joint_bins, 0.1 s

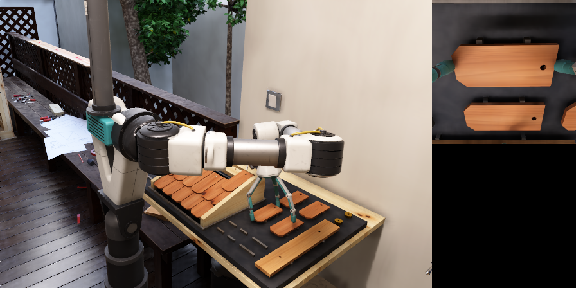R joints 92 44 -103 103 -100 91 -91, 475 -214 55, 0 -26 -97, 87 -48 13, 147, tips 0 -77 199, 67 39 199, -75 43 199. Torso joints 407. Base. Camera -374 -882 764, 60 70 -39, 77 -64 3

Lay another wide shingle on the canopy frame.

134 129 131 133 131 133 133 193 128 128 128 128 128 128 128 128 128 128 128 128 128
